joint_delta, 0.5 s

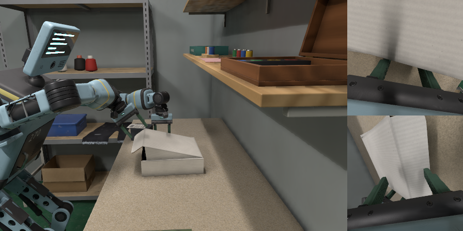R joints 143 16 -105 101 -106 72 -4, 577 -16 176, 57 4 -82, -82 -5 -57, 80. L joints 114 8 -68 39 73 -96 -60, 688 132 87, 0 -8 -100, -100 -2 0, 60. Torso joints 356. Base. Camera 736 -1146 561, 1 96 -27, 100 -1 -1

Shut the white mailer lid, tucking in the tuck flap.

R492498497489495494494500 L494494496489497507494500
